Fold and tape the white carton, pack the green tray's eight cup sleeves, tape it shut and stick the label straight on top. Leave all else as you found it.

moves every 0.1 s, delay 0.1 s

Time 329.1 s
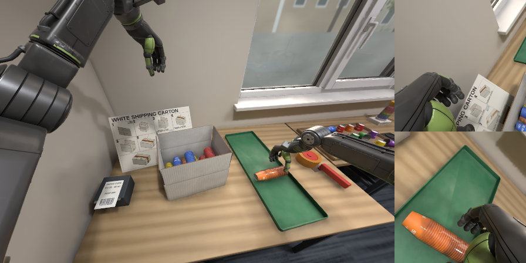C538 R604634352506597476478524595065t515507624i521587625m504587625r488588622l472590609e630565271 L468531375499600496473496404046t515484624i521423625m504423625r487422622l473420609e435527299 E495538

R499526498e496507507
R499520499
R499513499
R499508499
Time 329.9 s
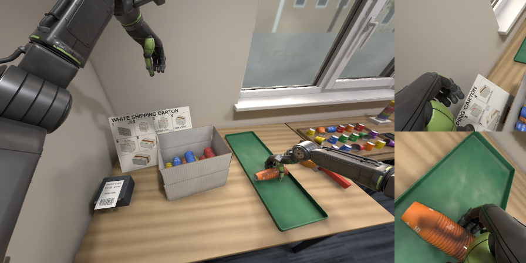C538 R604650352506597476478524595065t515507624i521587625m504587625r488588622l472590609e629569274 L468531375499600496473496404046t515484624i521423625m504423625r487422622l473420609e435527299 E495538

hold
Rt500505500i500495500m500495500r500495500l500496500
Rt500505500i500495500m500495500r500495500l500496500
Ri500495500m500495500r500495500l500495500
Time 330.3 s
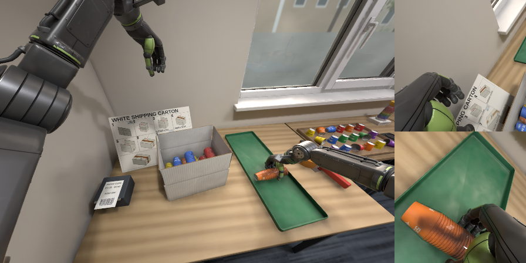C538 R604650352506597476478524595053t515513624i521581625m504580626r488582622l472584609e629569274 L468531375499600496473496404046t515484624i521423625m504423625r487422622l473420609e435527299 E495538

Rt500504500i500495500m500495500r500495500l500496500
Rt500504500i500495500m500495500r500495500l500496500
Rt500499500i500495500m500500499r500495500l500496500
Rt500502500i500499500m500499500r500495500l500494500
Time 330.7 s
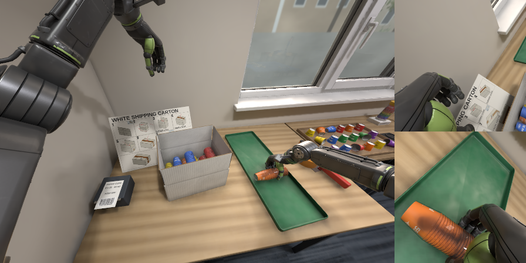C538 R604650352506597476478524595047t516514624i521576625m504576626r488577622l473579609e629569274 L468531375499600496473496404046t515484624i521423625m504423625r487422622l473420609e435527299 E495538

Rt500508499i500499499m500499499r499500500
Rt500514498i500497499m500497499r500499500
Ri500496499
Ri500494500m500496500l500498500
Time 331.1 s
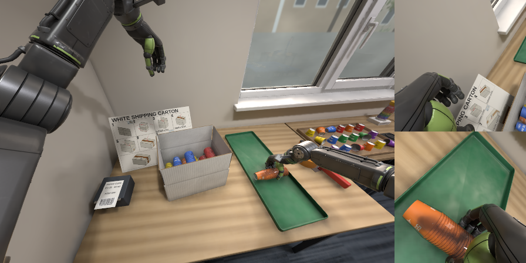C538 R604650352506597476478524595045t516516624i521576625m504576625r487576622l472574609e629569274 L468531375499600496473496404046t515484624i521423625m504423625r487422622l473420609e435527299 E495538

Ri500493500m500495500
Rt499510499
Rr500498499
hold
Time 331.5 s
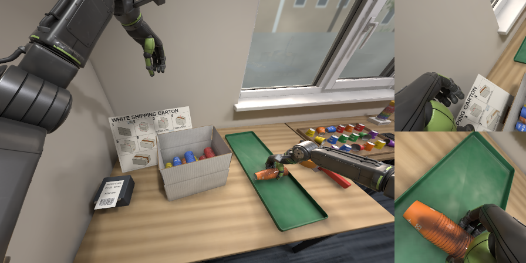C538 R604650352506597476478524595043t516517624i521575626m504574625r488575622l472573609e629569274 L468531375499600496473496404046t515484624i521423625m504423625r487422622l473420609e435527299 E495538

R499497499
R499493499
R499487499
R499477499
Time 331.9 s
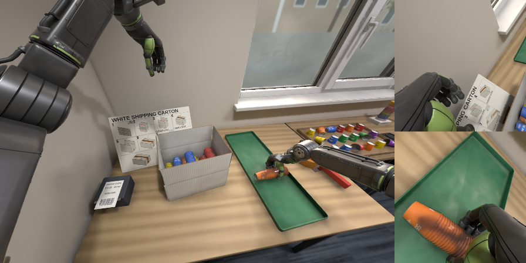C538 R604648352506597476478524595042t516517624i521574626m504574625r488575621l472573609e629569274 L468531375499600496473496404046t515484624i521423625m504423625r487422622l473420609e435527299 E495538

R500466499
R500455499
R497449499500499500500
R488450501498491499500
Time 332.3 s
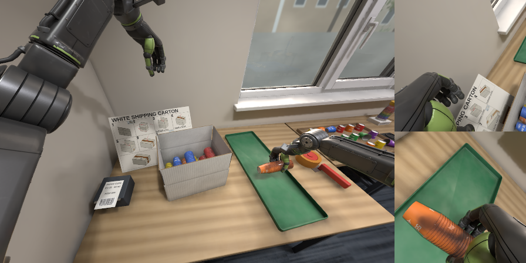C538 R604629352506597477478524595042t516517624i521574626m504574625r488575621l473573609e631564270 L468531375499600496473496404046t515484624i521423625m504423625r487422622l473420609e435527299 E495538

R477453503496483497500
R470455504496480497500
R467457504496479497500e486487525 Le502500499
R464460504496479497500e483484527
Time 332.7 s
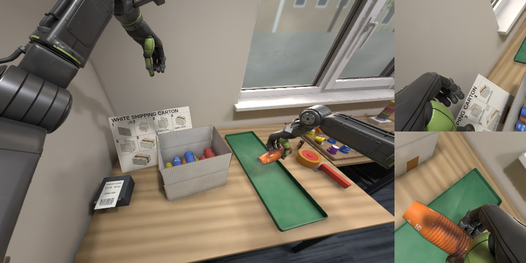C538 R594612354515596475457529585042t516517624i521574626m504574625r488574621l473573609e628561276 L468531375499600496473496404046t515484624i521423625m504423625r487422622l473420609e435527299 E495538

R462462504496479497500e480487529
R460466504496479498500e477490530
R457470504497478498500e474488530
R454474504498478498500
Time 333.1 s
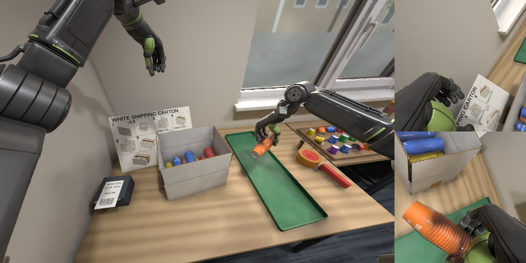C538 R575595356528593478430536562042t516517624i521574626m504574625r488574621l473573609e617553291 L468531375499600496473496404046t515484624i521423625m504423625r487422622l473420609e435527299 E495538

R453478504498478498500
R452482504498478498500
R451486504498478498500
R451490504498478498500
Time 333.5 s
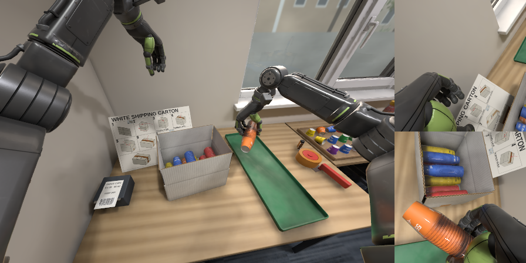C538 R555587359538591486415540534042t516517624i521574626m504574625r488575621l473573609e603549303 L468531375499600496473496404046t515484624i521423625m504423625r487422622l473420609e435526299 E495538

R452493504499479498500e459492522
R453496504499479499500e458492519
R455498503500480499500
R459501503500481498500
